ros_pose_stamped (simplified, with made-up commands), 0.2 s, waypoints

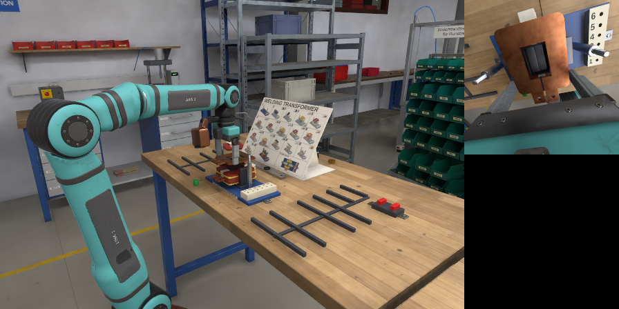R 488 12 118, 0 1 -100, -29 -96 -1, 104. Base. Camera -354 -732 495, 72 62 -31, 64 -77 -3
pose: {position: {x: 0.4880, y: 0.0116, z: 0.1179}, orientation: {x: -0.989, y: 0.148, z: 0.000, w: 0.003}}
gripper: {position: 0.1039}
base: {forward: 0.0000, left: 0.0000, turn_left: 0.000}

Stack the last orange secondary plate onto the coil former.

pose: {position: {x: 0.4884, y: 0.0125, z: 0.1128}, orientation: {x: -0.989, y: 0.148, z: -0.009, w: 0.004}}
gripper: {position: 0.0936}
base: {forward: 0.0000, left: -0.0002, turn_left: 0.000}
